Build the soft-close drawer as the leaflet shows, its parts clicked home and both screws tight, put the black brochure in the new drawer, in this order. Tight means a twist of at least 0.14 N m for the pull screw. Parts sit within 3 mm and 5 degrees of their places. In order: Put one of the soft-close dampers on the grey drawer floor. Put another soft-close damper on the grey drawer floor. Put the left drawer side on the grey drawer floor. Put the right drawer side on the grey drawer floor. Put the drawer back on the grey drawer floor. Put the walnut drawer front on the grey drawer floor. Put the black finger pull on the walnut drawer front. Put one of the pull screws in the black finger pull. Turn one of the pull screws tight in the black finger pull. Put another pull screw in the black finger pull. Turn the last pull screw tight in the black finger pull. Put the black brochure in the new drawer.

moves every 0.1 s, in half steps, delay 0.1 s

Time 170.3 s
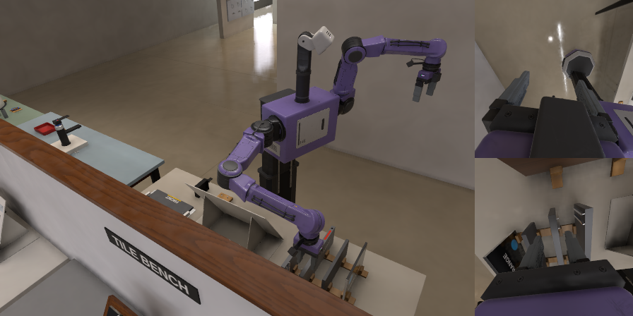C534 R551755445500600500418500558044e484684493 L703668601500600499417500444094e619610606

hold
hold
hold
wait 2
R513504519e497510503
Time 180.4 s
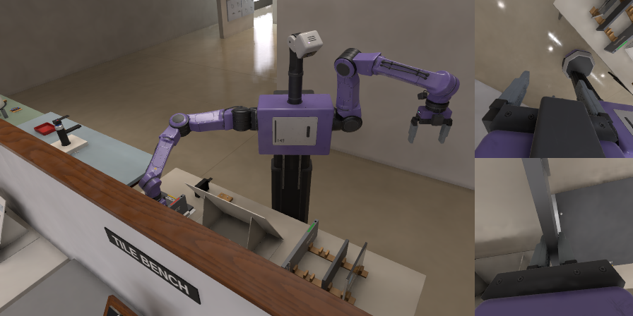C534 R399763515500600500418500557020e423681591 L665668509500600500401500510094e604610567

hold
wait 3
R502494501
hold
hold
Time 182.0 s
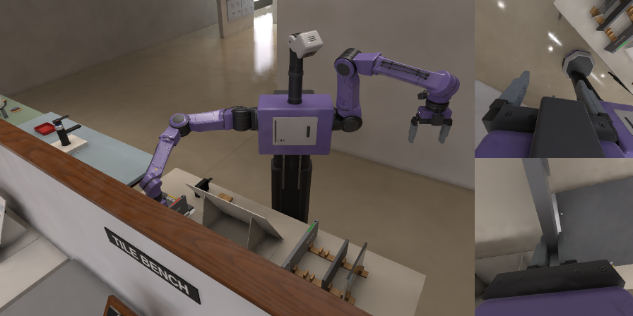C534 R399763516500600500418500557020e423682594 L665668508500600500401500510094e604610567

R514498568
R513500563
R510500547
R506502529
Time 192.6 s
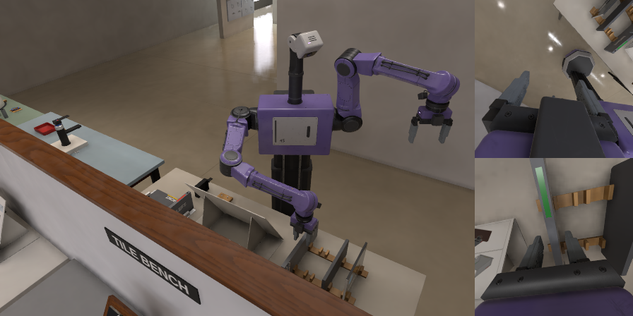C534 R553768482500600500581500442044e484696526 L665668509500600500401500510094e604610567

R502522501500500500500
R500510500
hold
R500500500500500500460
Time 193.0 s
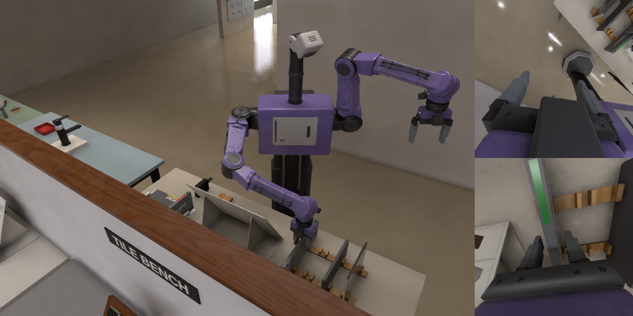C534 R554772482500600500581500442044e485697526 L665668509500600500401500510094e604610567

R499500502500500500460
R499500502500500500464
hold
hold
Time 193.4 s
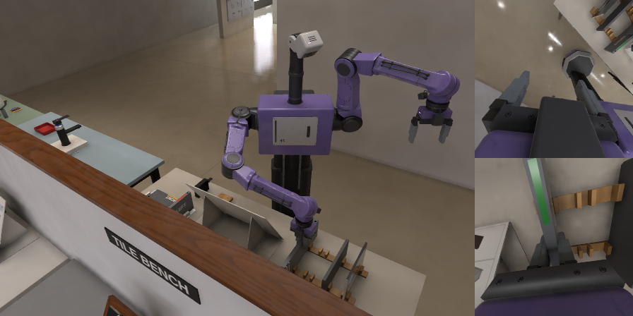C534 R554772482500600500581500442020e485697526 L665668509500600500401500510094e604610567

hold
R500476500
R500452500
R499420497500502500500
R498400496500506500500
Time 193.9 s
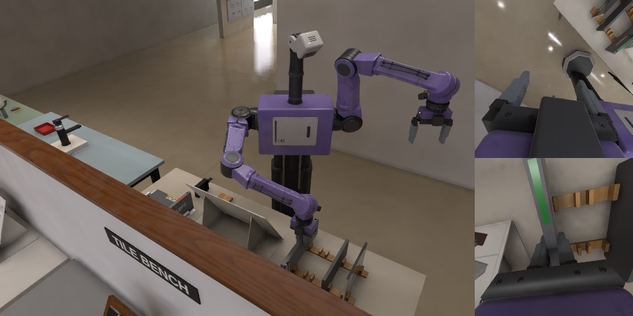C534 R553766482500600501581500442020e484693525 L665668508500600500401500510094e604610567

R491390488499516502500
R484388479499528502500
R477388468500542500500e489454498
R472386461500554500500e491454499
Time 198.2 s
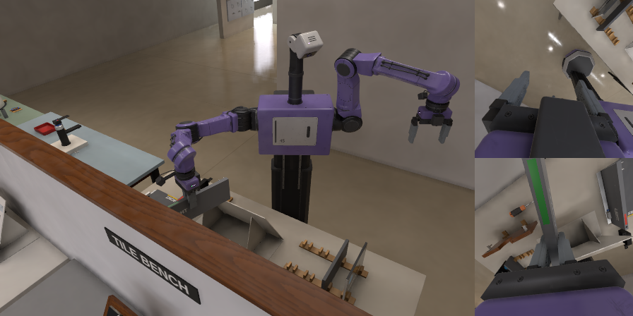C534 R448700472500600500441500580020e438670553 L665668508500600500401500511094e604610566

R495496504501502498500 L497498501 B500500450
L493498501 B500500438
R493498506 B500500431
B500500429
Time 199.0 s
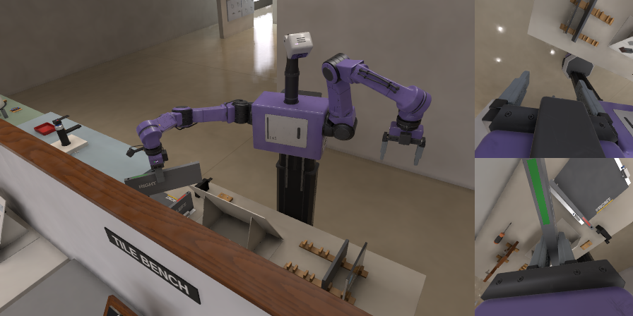C534 R409700517500600500471500596020e427670597 L625668478500600500410500543094e587610553

R505496497 L506500501 B501500484
B509500488
R507496495 L508502499 B523500479
R501500494 L501504494 B537499464
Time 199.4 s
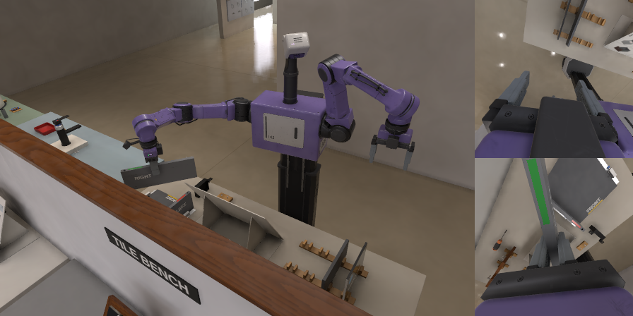C534 R404699524500600500477500597020e424670600 L618667474499600499412500548094e583610548

R491506491 L489504489 B541498458
R486508495 B536499464
B521500480
hold
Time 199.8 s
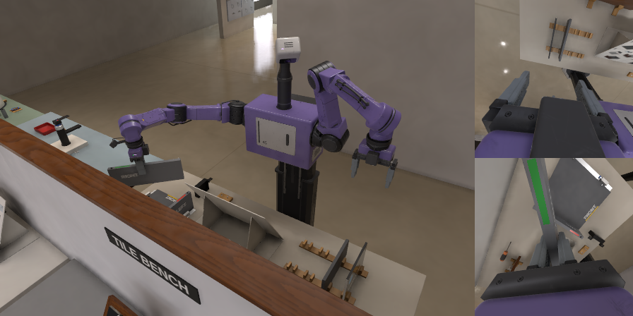C534 R386701525501600501487500599020e417670601 L593668452500600500418500557094e570610534

R524482514 L526496518
R524482514
hold
hold
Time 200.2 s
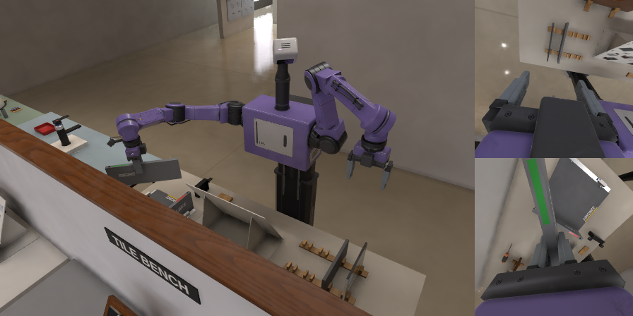C534 R389698529500600499488501599020e417670601 L596667455499600499418500558094e570610534

hold
hold
hold
hold
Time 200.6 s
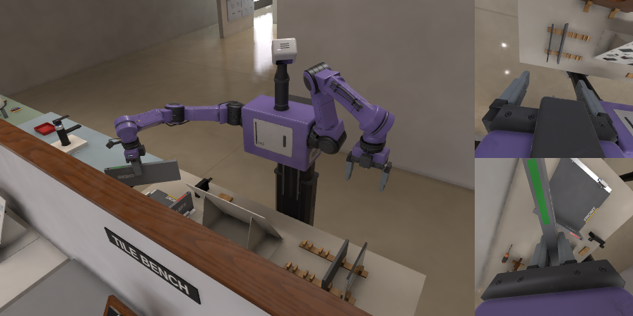C534 R386701526501600501488500599020e417670601 L593668453500600500418500558094e570610534

hold
hold
R486502514500516500500
R478502534500536500500
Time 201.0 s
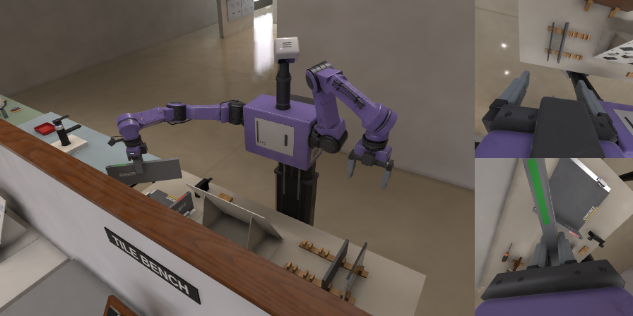C534 R387700527500600500488500599020e417670602 L594668454500600500418500558094e570610534

R467508562500560500500
R461520576500574498500
R455540582500582498500
R451560579500586498500
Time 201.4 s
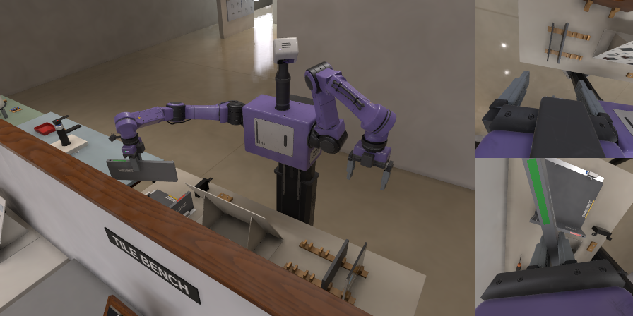C534 R381703538500600500526500597020e416673611 L594668454499600500418500558094e570610534

R453576575502588500500
R455584576502588500500
R459586574502588500500
R461588576500588500500
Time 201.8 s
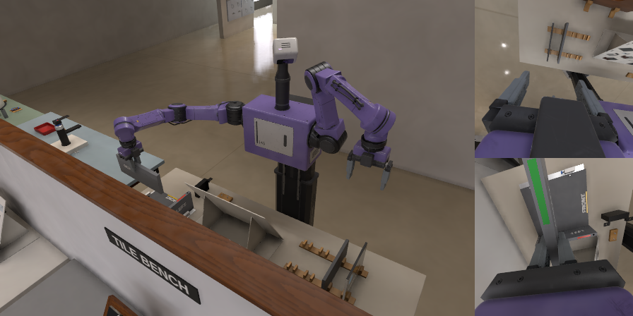C534 R372717551500600500573500569020e416681622 L594668454500600500418500558094e570610534

R459588574500588500500
R459590574500588500500
R457588574500588500500e512528538
R457590574500590500500
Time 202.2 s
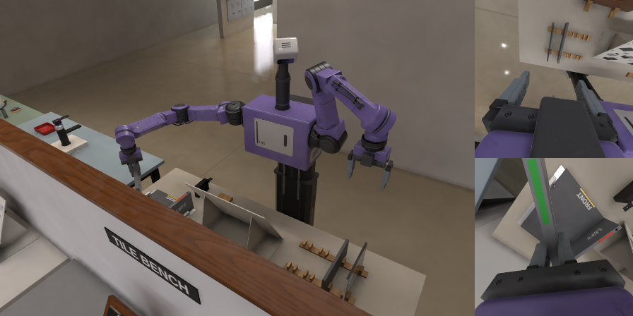C534 R365734564500600500598500519020e418686630 L594668454500600500418500558094e570610534

R457588576500590500500
R459588572500588500500
R465584564500576500500
R471580552500562500500
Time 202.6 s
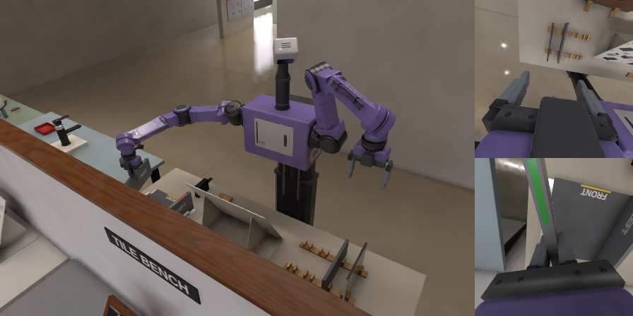C534 R357750577501600500593499464020e419690633 L594668454500600500418500558094e570610534

R484570532500538500500
R492556516500520502500
R500532504
hold
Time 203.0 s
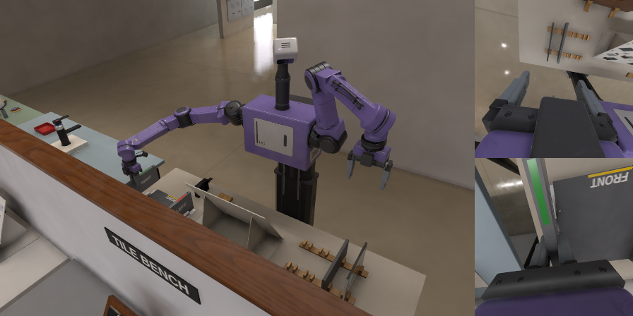C534 R353763583500600500582500443020e420693633 L594668454500600500418500558094e570610534

hold
R502496500
hold
hold
hold
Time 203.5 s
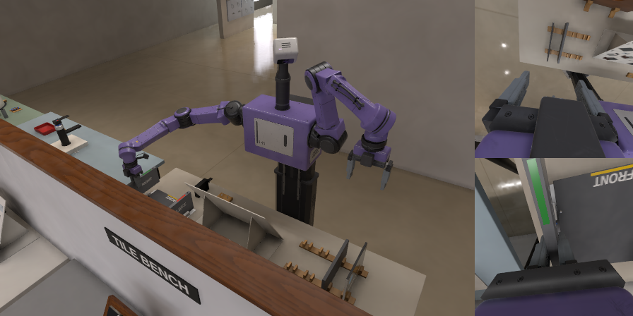C534 R354764583500600500582500443020e420693633 L594668454500600500418500558094e570610534

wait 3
R502496480
R502496462500502500500
R505496448
R503498450500502502500
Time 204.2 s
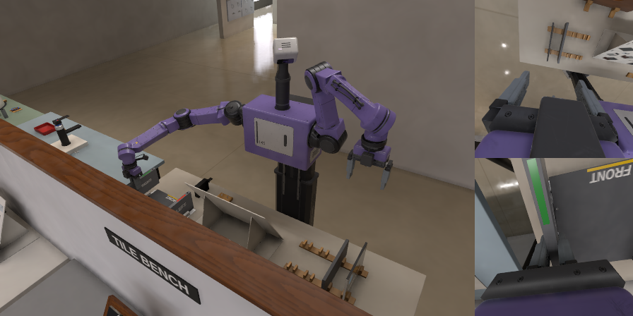C534 R354764578500600500582500442020e419694629 L594668454500600500418500558094e570610534

R502500462
R502502480
R500506494
R502512498
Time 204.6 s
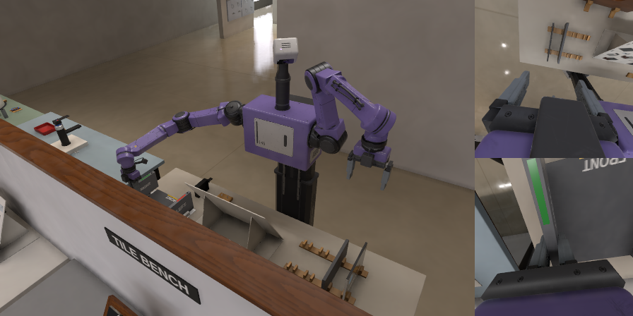C534 R354765573500600500582500442020e419695626 L594668454500600500418500558094e570610534

R502512498
hold
hold
hold
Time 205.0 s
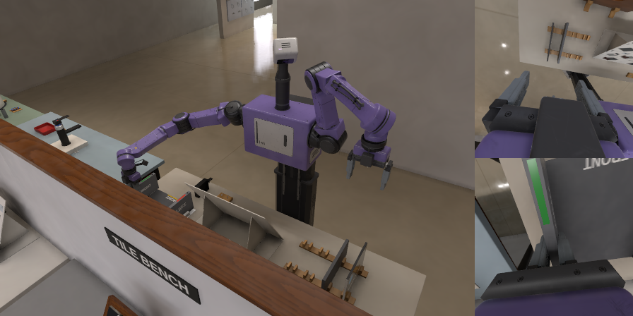C534 R354767573500600500582500442020e419696625 L594668454500600500418500558094e570610534

hold
R500504502
R500512502
R500522502
R500524502
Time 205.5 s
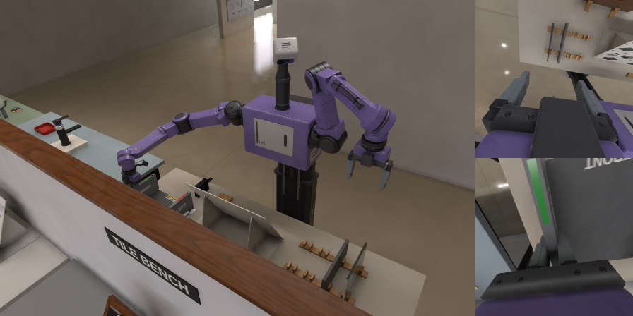C534 R354769573500600500582500442020e419697624 L594668454500600500418500558094e570610534

R500524500
R502522500
R502522500
R500522502500500498500
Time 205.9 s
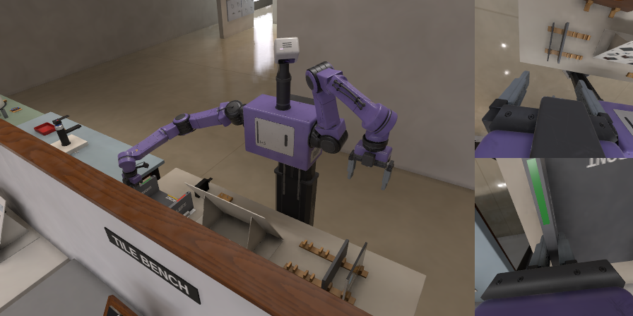C534 R354771573499600500582501442020e419698623 L595668454499600500418500558094e570610534

hold
hold
hold
R500504502500500500500
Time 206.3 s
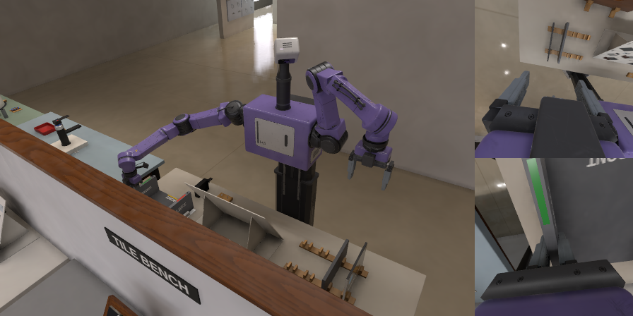C534 R354771573500600499582500442020e419698623 L595668454499600500418500558094e570610534

R500492502
R500490500
hold
hold
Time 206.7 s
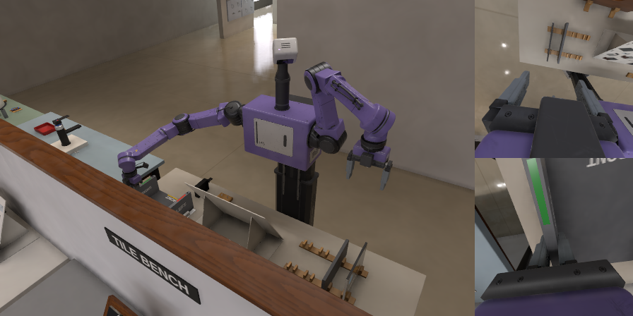C534 R354771573500600500582500442020e419697624 L594668454500600500418500558094e570611534

hold
hold
hold
R502492502500500500516
hold
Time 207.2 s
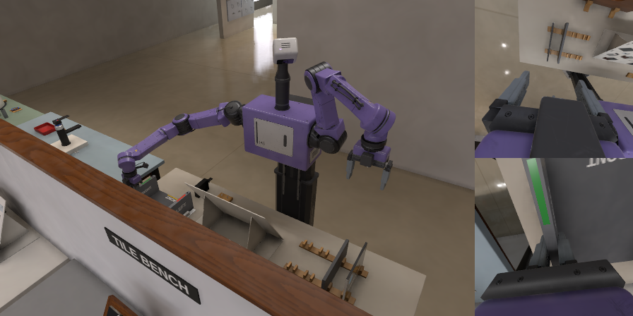C534 R354771573500600499582500443025e419697624 L594668454500600500418500558094e570610534

hold
hold
hold
hold
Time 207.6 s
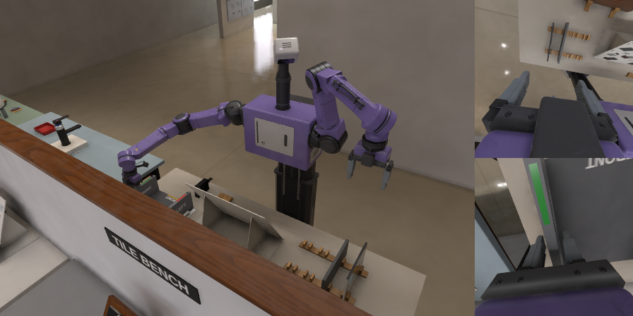C534 R354770573499600499582500443036e419697624 L594668454500600500418500558094e570610534

hold
hold
R500478500
R500454500e500490512
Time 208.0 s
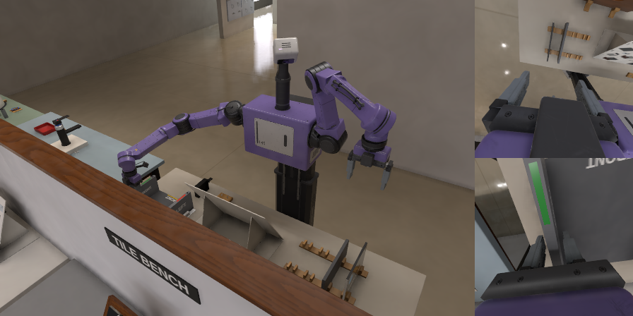C534 R354770573500600500582500443036e419697624 L594668454500600500418500558094e570610534

R502426496500498500500
R508412492500494500500
R516400482500484500500
R528400470500474500508
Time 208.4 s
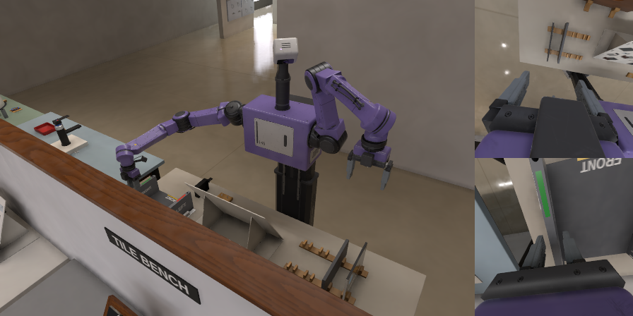C534 R355757572499600499583500445036e418692627 L594668454500600500418500558094e570611534

R540416456500464500500
R551436445500458500500
R565464431500452498500
R575482419500448498500
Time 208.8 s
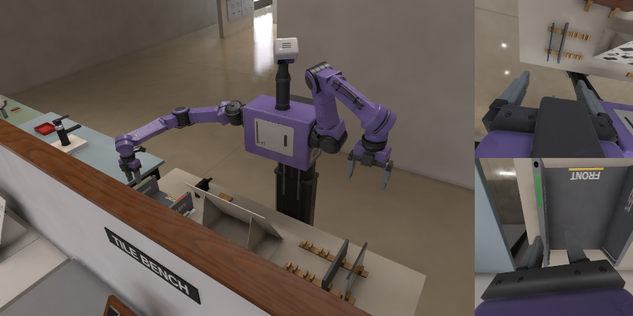C534 R362742564499600499593501464044e418689628 L594668454500600500418500558094e570611534

R579496415502446498500
R575498419500450500500
R563500433500458500500
R547500451500470500500e498510476
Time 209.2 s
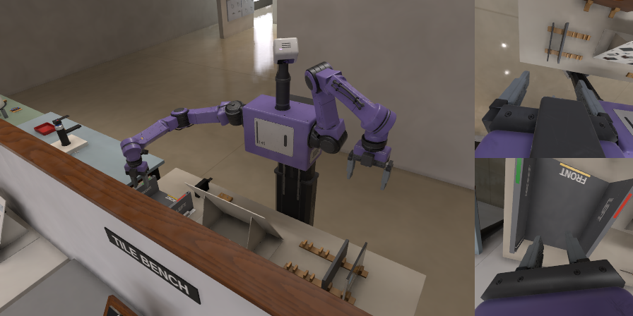C534 R376741550500600499600500496044e417689622 L594668454500600500418500558094e570611534

R526500472500482498500
hold
hold
hold
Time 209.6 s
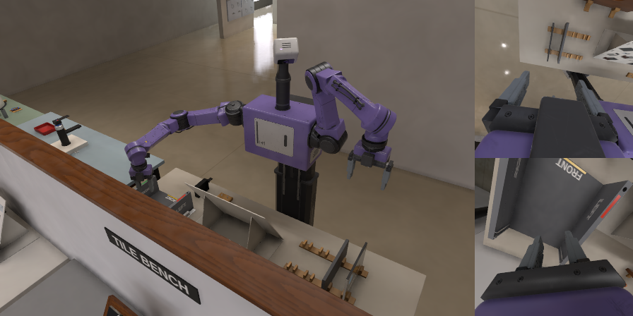C534 R380741545500600500600500507044e417690620 L594668454500600500418500558094e570611534

hold
hold
B500500506
B500500515
B500500527
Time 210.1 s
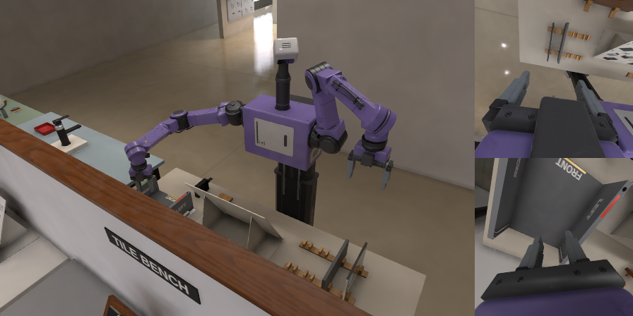C534 R381741543501600499600500508044e416690618 L595668454500600500418500557094e571611534

L504500500 B500500538
R502498496 B500500548
B500500557
R502500496 L504500500 B500500565
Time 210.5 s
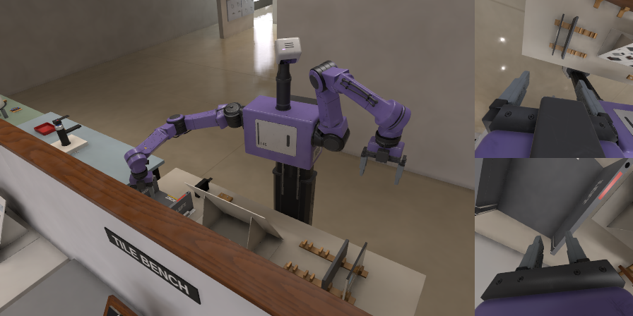C534 R387741524501600499598499519044e414690600 L611668461500600500412500547094e578610538

R502500498 B499500572
R502500498 B499500577
B500500580
B500500583
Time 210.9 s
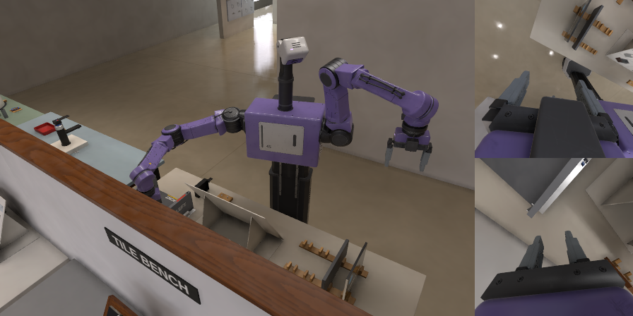C534 R405741491501600500592499539044e415690570 L637668477500600500404500527094e589610545

B499500583
B499500583
L501500503 B499500580
B500500576
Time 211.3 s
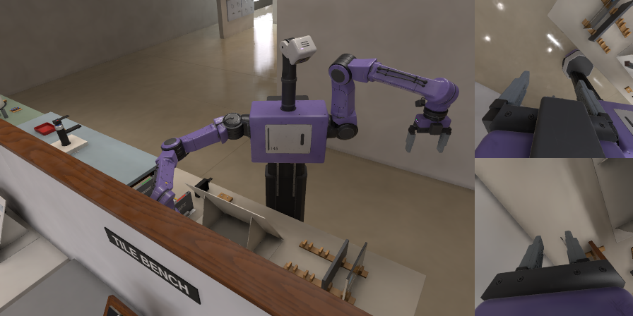C534 R433741459501600500580499560044e424690539 L662668501500600500400500504094e599610556

B500500570
B499500563
B499500555
L497498500 B499500546
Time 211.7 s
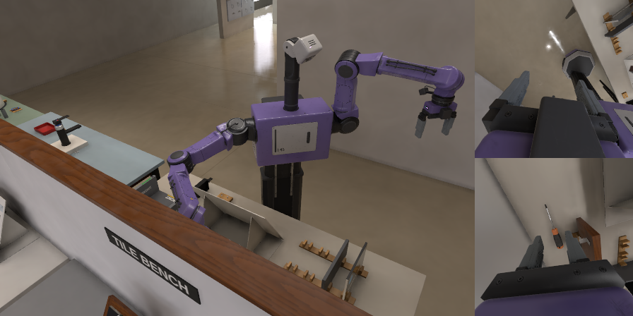C534 R461741439501600500567500574044e436690517 L678668525500600500401500484094e604610566

R497498503 B500500536
B500500524
L497500497 B500500513
R496502501
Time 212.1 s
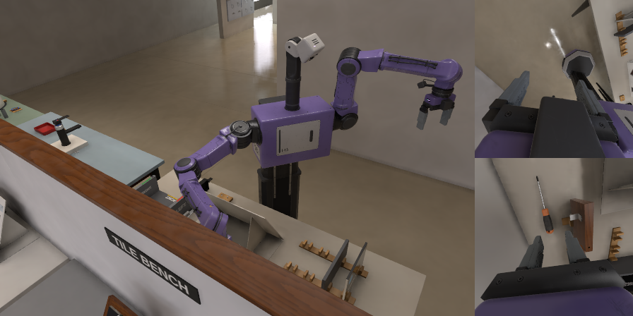C534 R476741432501600500559500581044e442690509 L684668537500600499403500475094e606610570

hold
hold
hold
hold
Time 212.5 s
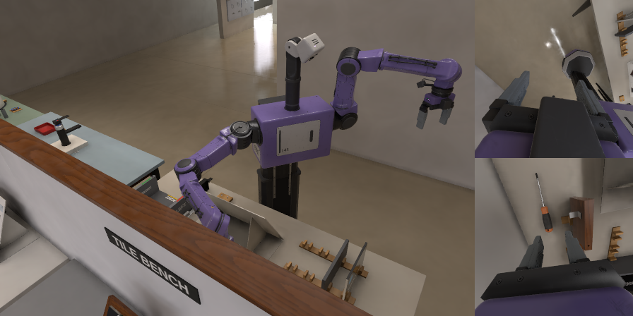C534 R476741432501600500559500581044e442690509 L683668538500600499403500474094e606610570

L502500499
hold
hold
hold
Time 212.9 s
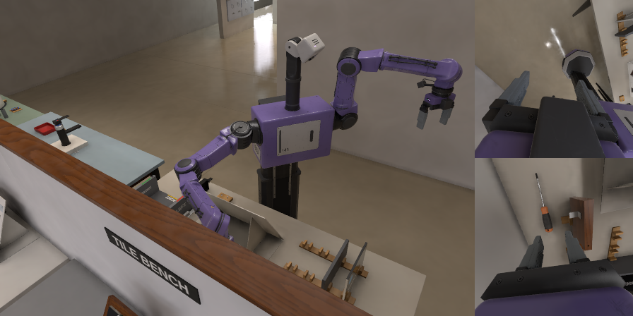C534 R476741432501600500559500581044e442690509 L683668537500600500403500475094e606610570

hold
hold
R524490501500488500500
R549482503500474500500
R585474505500456500500
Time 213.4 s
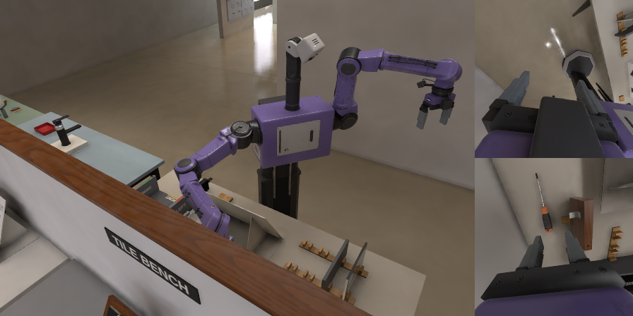C534 R478740432501600500556500583044e443690508 L683668537500600500403500475094e606610570

R606476506500446500500
R622480506500438500500
R626492508500436500500
R627506507500434500500
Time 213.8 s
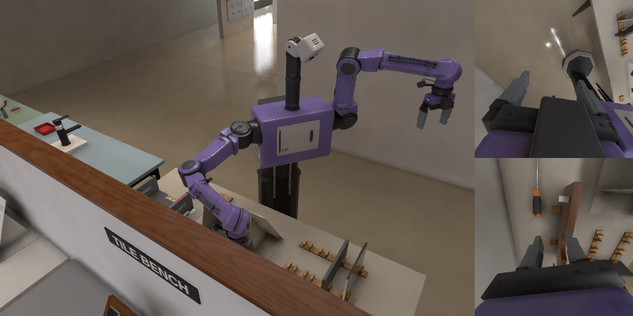C534 R497736433501600500525500597044e450689501 L683668537500600499403500475094e606610570

R629516508500434500500
R630524507500434500500
R630526507500436500500e580514462
R630528507500436500500e586514466
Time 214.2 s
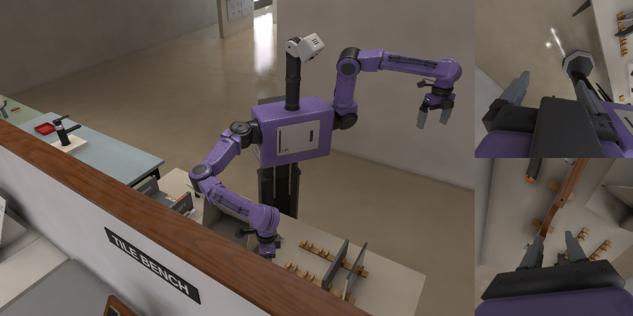C534 R520739434500600501484499599044e464690493 L683668537500600499403500475094e606610570

R630528507499434498500e591514469
R630528507499434498500
R629526508499436498500
R623526508497438500500
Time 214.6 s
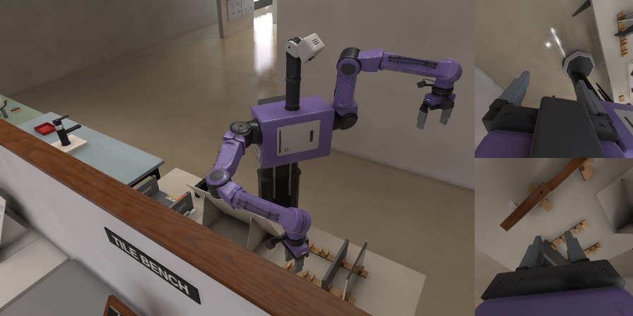C534 R544745436500600501446499584044e481692488 L683668537500600499403500475094e606611570

R613526505497444500500
R586528504499456498500
R558530501499470498500
R530538501499484498500
